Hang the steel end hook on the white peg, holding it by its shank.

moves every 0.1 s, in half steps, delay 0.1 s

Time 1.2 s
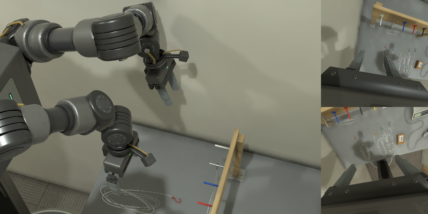C554 R459805419500600500465500407110e411703385 L492827495533593481466492406055e460722463

L550606482500502462500e551618502
L550606480500502460491
L547598478499504458500
L545592477497504458496
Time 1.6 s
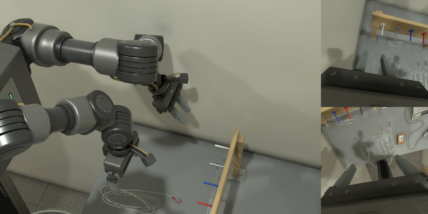C554 R459805420500600500465500406110e411703385 L502849491555581479464501407036e470745463

L541582475496504458500
L536574472494504459500
L529562467491506457500
L525550464489506457500
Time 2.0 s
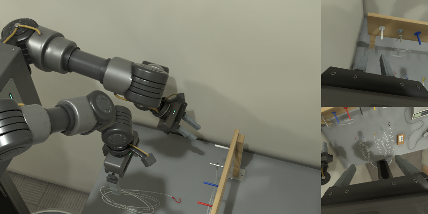C554 R459805420500600500465500406110e411703385 L510865486574562475462508408032e474769463

L516536461488506459500
L511524456484508462500
L501512451480510465500e442604452
L494500448474512466500e443584458
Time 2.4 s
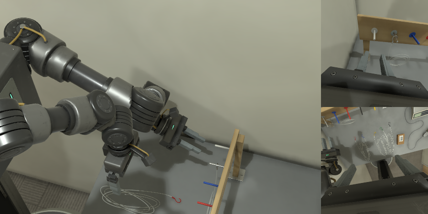C554 R459806420500600500465500406110e411703385 L513871478586538466460509409032e469792461

L490490449475512469500e450564467
L487486453476512475500e460548476
L488486463481508483500e471532480
L490488475486506488500e480518487
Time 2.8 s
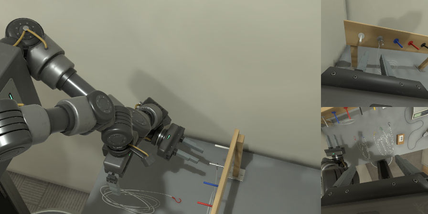C554 R459805420500600500465500406110e411703385 L511870469588515455454502411032e459806454

L494492485491504493500
hold
hold
hold
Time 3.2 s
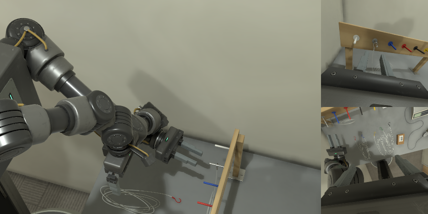C554 R459805419500600500465500406110e411703385 L510868466587509452452500412032e456808452

L517506493500504498494
L536516484500506498489
L551520476500508498500
L557518473500508498497
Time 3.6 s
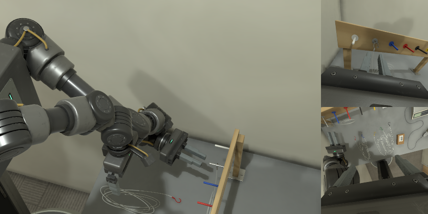C554 R459805419500600500465500406110e411703385 L514870464586507450450500414021e459808455

L553512474
L543506477
L526502482
L513500490
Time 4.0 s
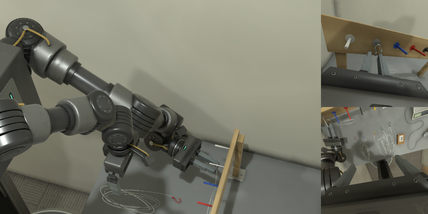C554 R459806420500600500465500406110e411703385 L524873459585506448447500415018e466805465

L503500495
L502500498500502500500
hold
L500500500500500500482
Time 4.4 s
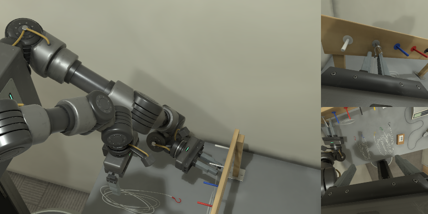C554 R459805420500600500465500406110e411703385 L525873458584506447447500415018e468804467

hold
hold
hold
hold
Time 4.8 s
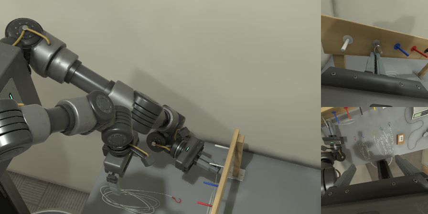C554 R459805420500600500465500406110e411703385 L525873458585507447447500415003e468804467

hold
L498496500500502502500
L496492501
L486494502
L475496506
L465498509e466530467
